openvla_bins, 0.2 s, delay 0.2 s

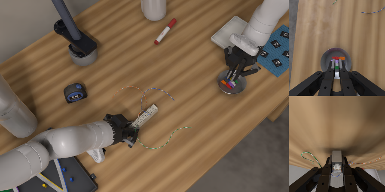R -43 102 993, 50 -3 86, -69 -62 38, 19. L 293 -73 1022, -20 67 72, -69 -62 38, 8. Camera 948, -6 -47 -88

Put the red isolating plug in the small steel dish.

127 129 127 128 128 128 101 129 119 105 128 127 130 154
